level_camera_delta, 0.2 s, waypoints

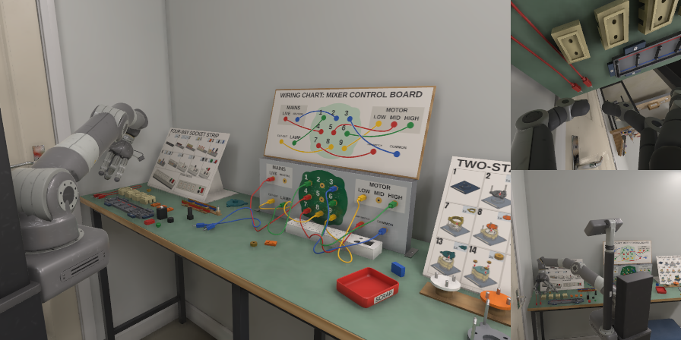R -622 335 1354, -37 84 -41, 45 -23 -87, 19, tips 0 -22 157, 30 124 158, 0 20 159, -30 123 158. Base. Camera 416, 0 22 98, 100 1 0

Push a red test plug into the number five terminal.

R491522504499494502495t500503499i500497503m500496499r500497503 B500500500
